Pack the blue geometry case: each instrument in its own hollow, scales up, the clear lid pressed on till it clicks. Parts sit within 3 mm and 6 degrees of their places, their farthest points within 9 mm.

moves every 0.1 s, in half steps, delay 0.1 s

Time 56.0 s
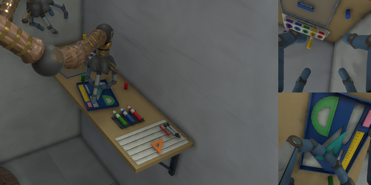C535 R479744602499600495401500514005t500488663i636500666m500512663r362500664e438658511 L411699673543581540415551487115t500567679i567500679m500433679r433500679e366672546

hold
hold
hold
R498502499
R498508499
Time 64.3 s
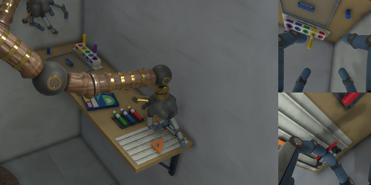C535 R547742542516598512581480555000t500490663i637500665m500510662r363500664e441663487 L411699673543581540415551487115t500567679i567500679m500433679r433500679e366672546

R414476567496506507500
R409480569496506507500
R408484571496506507500e472518519
R408488571496506507500
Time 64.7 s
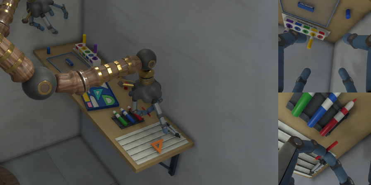C535 R528737556513599509585484551000t500490663i637500665m500510662r363500664e432669491 L411699673543581540415551487115t500567679i567500679m500433679r433500679e366672546

R406492570498506508500
R406494570499506506500
R409496569497506505500
R409498569496506507500
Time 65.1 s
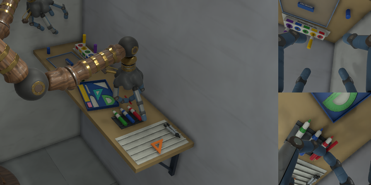C535 R508735572509599506588489547000t500490663i637500665m500510662r363500664e425673496 L411699673543581540415551487115t500567679i567500679m500433679r433500679e366672546

R409500569496506507500
R409502569497506505500
R409504569499506506500
R410506567498506508500
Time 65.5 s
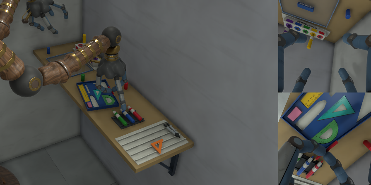C535 R488736587506600503590494543000t500490663i637500665m500510662r363500664e420674503 L411699673543581540415551487115t500567679i567500679m500433679r433500679e366672546

R412510566497506505500
R417516562497506505500e490492536
R430520551e493492530
R448520538500502504500e493492526
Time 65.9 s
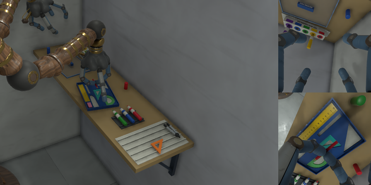C535 R469739602502600500592498538000t500490663i637500665m500510662r363500664e416673511 L411699673543581540415551487115t500567679i567500679m500433679r433500679e366672546

R465520522501502503500e497494519
R484518509
hold
R498502499
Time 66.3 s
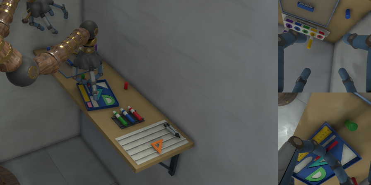C535 R463743606500600500593500537000t500490663i637500665m500510662r363500664e415673513 L411699673543581540415551487115t500567679i567500679m500433679r433500679e366672546

Rt500501499m500499500
hold
hold
hold
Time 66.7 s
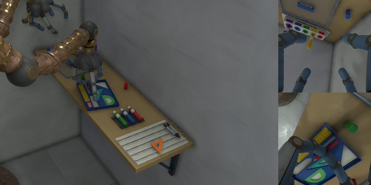C535 R463744606500600500593500537000t500490662i637500665m500510663r363500664e415673513 L411699673543581540415551487115t500567679i567500679m500433679r433500679e366672546

R499498497
R502498496
hold
hold
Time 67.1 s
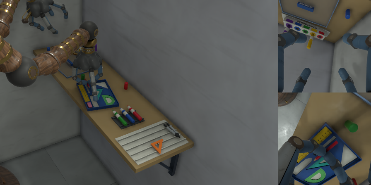C535 R463744606500600500593500537000t500490662i637500665m500510663r363500664e415673513 L411699673543581540415551487115t500567679i567500679m500433679r433500679e366672546

hold
R498504499
R498510499
R498514499500502500500
R499516497
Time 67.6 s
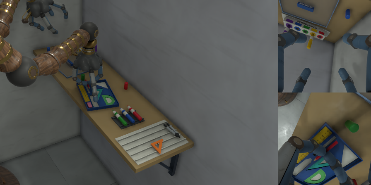C535 R463745606500600500593500537000t500490662i637500665m500510663r363500664e415673513 L411699673543581540415551487115t500567679i567500679m500433679r433500679e366672546

R499514497500500500500
R498510499
R498504499
hold
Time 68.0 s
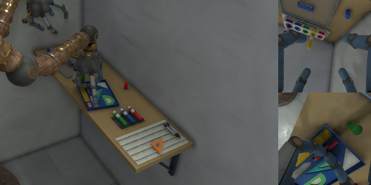C535 R463748606500600500593500537000t500490662i637500665m500510663r363500664e415673513 L411699673543581540415551487115t500567679i567500679m500433679r433500679e366672546

R499500497m500499500
Rt500499500m500501500
Rt500498500m500502500
Rt500498500m500503500
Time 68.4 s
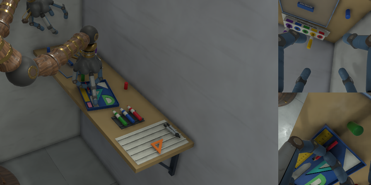C535 R463749606500600500593500537001t500490663i637500665m500510663r363500664e415673513 L411699673543581540415551487115t500567679i567500679m500433679r433500679e366672546

Rt500498500i502500498r498500498
Ri505500496r495500496
Ri507500494r493500495
Ri506500495r494500495
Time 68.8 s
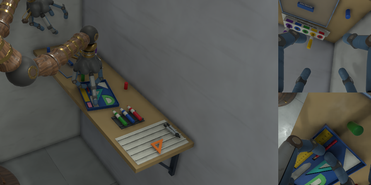C535 R463749606500600500593500537005t500488663i640500663m500513663r360500662e415673513 L411699673543581540415551487115t500567679i567500679m500433679r433500679e366672546

Ri504500496
Ri503500498r499500499
R501496498r495500496
R503490495500498500500r495500496
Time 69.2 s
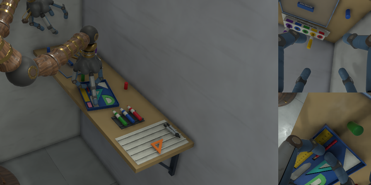C535 R463749606500600500593500537006t500488662i646500658m500513663r358500662e415673513 L411699673543581540415551487115t500567679i567500679m500433679r433500679e366672546

R509482491500496500500
R526476477501492503500
R547472464503486504500t500497500m500503500r499500499
R567474447503478504500t500493500m500507500
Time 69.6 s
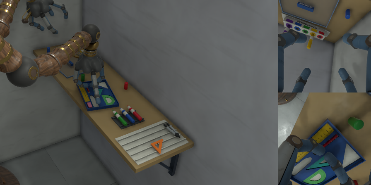C535 R468745603499600501591501541006t500488662i646500658m500513663r355500659e417673510 L411699673543581540415551487115t500567679i567500679m500433679r433500679e366672546

R580478436503472506500
R589484432503470506500
R592488429504470505500
R591490426504470505500
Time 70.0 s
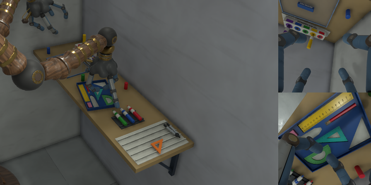C535 R486741589494600503580503560019t500481662i646500658m500519663r355500659e426670504 L411699673543581540415551487115t500567679i567500679m500433679r433500679e366672546

R592492426504470505500
R592496426504470505500
R591496428504472505500
R590498430507472504500
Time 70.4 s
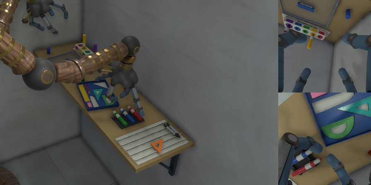C535 R507740573489599505563503577019t500481662i646500658m500520663r355500659e438663500 L411699673543581540415551487115t500567679i567500679m500433679r433500679e366672546

R586502433507472504500
R571504443505476503500
R556504455504482500500
R534506471503488499500
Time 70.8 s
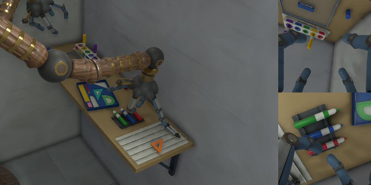C535 R524741559484598507547501588019t500481662i646500658m500520663r355500659e449652499 L411699673543581540415551487115t500567679i567500679m500433679r433500679e366672546

R517506484501494498500
R505506496499498497500
R498508499
hold
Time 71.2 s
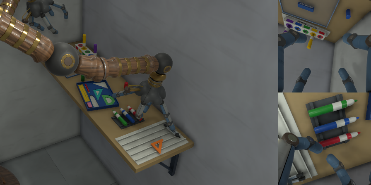C535 R529743556484598508543500590019t500481662i646500658m500520663r355500658e451649500 L411699673543581540415551487115t500567679i567500679m500433679r433500679e366672546

R496502500r501500501
hold
Rr501500501
R496500498
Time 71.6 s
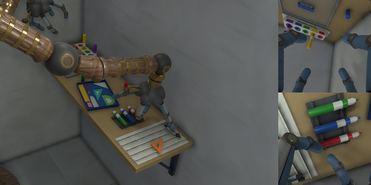C535 R529744556485599507543500590019t500481662i646500658m500520663r354500658e451649500 L411699673543581540415551487115t500567679i567500679m500433679r433500679e366672546

Rr501500500
hold
Rr502500501
R490500497r503500502
R485500494r503501502
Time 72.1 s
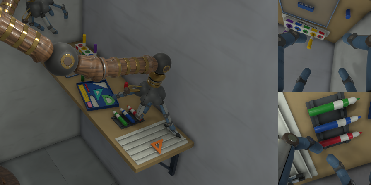C535 R529743556486599507543500590019t500481662i646500658m500520663r357500660e451650499 L411699673543581540415551487115t500567679i567500679m500433679r433500679e366672546

R477502488r496500495
R469502481r494500493e487524473
R462502477r494499492
R460500477r495499493
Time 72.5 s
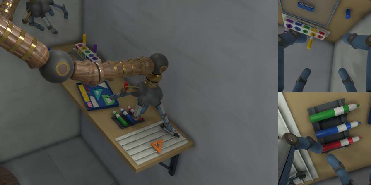C535 R524744554486599507543500590019t500481662i646500658m500520663r357501660e446658493 L411699673543581540415551487115t500567679i567500679m500433679r433500679e366672546

R469500481r495499493
R479500489r494499492
R487500495r499499496
Rr498499495
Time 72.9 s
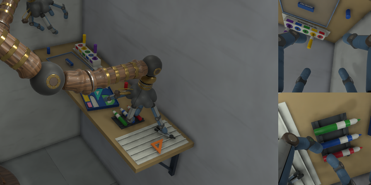C535 R519744550486599507543500590019t500481662i646500658m500520663r354500657e441662489 L411699673543581540415551487115t500567679i567500679m500433679r433500679e366672546

R496500498r497500494
Rr496500493
Rr495500492
R499494497r494500491
R506488494500504500500r493500490
